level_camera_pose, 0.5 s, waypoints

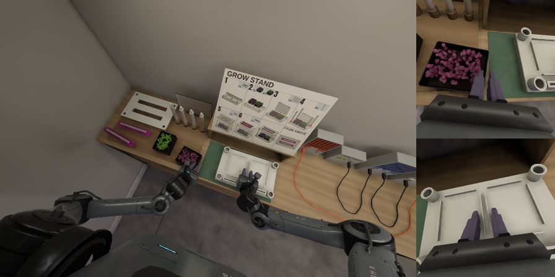R 215 814 117, 25 71 66, 94 0 -34, 28. L -65 797 149, 33 73 60, 88 0 -48, 13. Base. Head 20 69. Camera 854, 0 93 36, 100 0 0
R554704279525571566594500466028 L484699287533573560588500452013 B500500500 E500500

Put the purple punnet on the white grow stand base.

L484699287533573560588500452000
